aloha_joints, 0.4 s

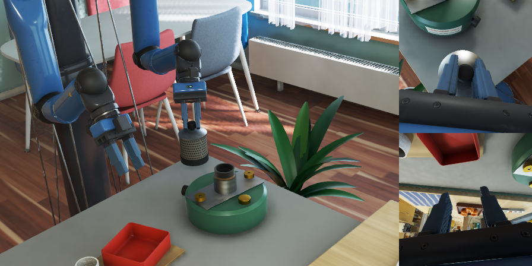R joints 7 3 123 0 -87 -19, 548 -272 216, 61 -7 -79, -14 97 -20, 46. L joints -15 -14 128 18 -80 152, 424 50 162, 44 -44 -78, -71 -70 -1, 25. Torso joints 757. Base. Camera 1571 -999 912, -65 61 -45, 71 70 -7
[-0.269, -0.242, 2.236, 0.319, -1.392, 2.660, 0.27, 0.121, 0.045, 2.138, 0.001, -1.518, -0.333, 0.49, 0.757, 0.000, 0.000, 0.000]

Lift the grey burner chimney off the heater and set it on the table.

[-0.270, -0.273, 2.121, 0.329, -1.254, 2.614, 0.00, 0.121, 0.043, 2.138, 0.000, -1.515, -0.333, 0.49, 0.757, 0.000, 0.000, 0.000]
